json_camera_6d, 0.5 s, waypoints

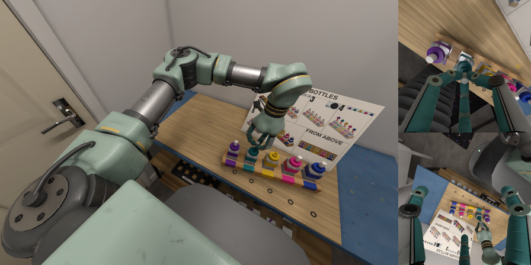R 328 80 89, 0 68 73, -84 -39 37, 142, tips 0 -82 147, 71 41 147, -71 41 147. L 221 41 500, 0 68 73, 78 -46 43, 9, tips 0 13 146, 11 -6 146, -10 -6 146. Base. Head 32 47. Camera 559, 0 -68 -73
{"right": {"position": [0.328, 0.080, 0.089], "rotation": [-0.537, 0.618, -0.574, -0.844, -0.393, 0.366], "gripper": 0.142, "thumb": [0.000, -0.082, 0.147], "index": [0.071, 0.041, 0.147], "middle": [-0.071, 0.041, 0.147]}, "left": {"position": [0.221, 0.041, 0.500], "rotation": [-0.629, -0.568, 0.531, 0.777, -0.459, 0.430], "gripper": 0.009, "thumb": [0.000, 0.013, 0.146], "index": [0.011, -0.006, 0.146], "middle": [-0.010, -0.006, 0.146]}, "base": [0.000, 0.000, 0.000], "head": [0.565, 0.820]}

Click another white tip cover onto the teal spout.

{"right": {"position": [0.328, 0.080, 0.089], "rotation": [-0.537, 0.618, -0.574, -0.844, -0.393, 0.366], "gripper": 0.142, "thumb": [0.000, -0.082, 0.147], "index": [0.071, 0.041, 0.147], "middle": [-0.071, 0.041, 0.147]}, "left": {"position": [0.221, 0.048, 0.508], "rotation": [-0.629, -0.569, 0.530, 0.777, -0.466, 0.422], "gripper": 0.000, "thumb": [0.000, 0.000, 0.140], "index": [-0.003, 0.004, 0.137], "middle": [0.004, 0.001, 0.138]}, "base": [0.000, 0.000, 0.001], "head": [0.565, 0.820]}
